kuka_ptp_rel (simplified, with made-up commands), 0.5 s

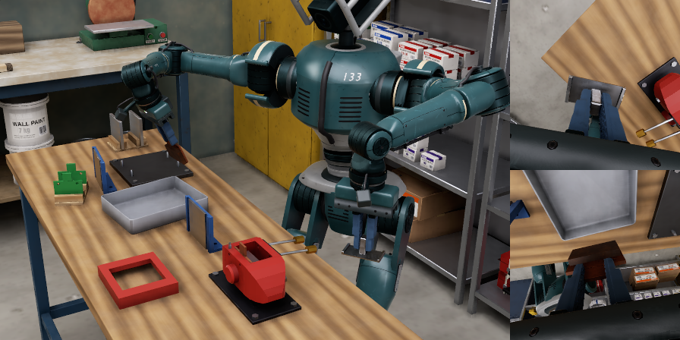R joints 91 93 -84 116 -68 112 -128, 256 -405 207, -37 17 -91, -41 -91 0, 25. L joints 117 40 -124 79 -67 80 -144, 540 280 212, 0 0 -100, 9 -100 0, 13. Torso joints 437. Base. Camera 1665 719 865, -79 -48 -39, -52 86 0

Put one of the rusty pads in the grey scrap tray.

R: PTP_REL {A1 -7.10, A2 0.90, A3 -5.50, A4 -0.65, A5 -6.33, A6 -10.29, A7 -5.40}
R: GRIP(1.3)
L: PTP_REL {A1 0.04, A2 0.02, A3 -0.01, A4 0.08, A5 -0.01, A6 -0.01, A7 0.05}
L: GRIP(0.0)
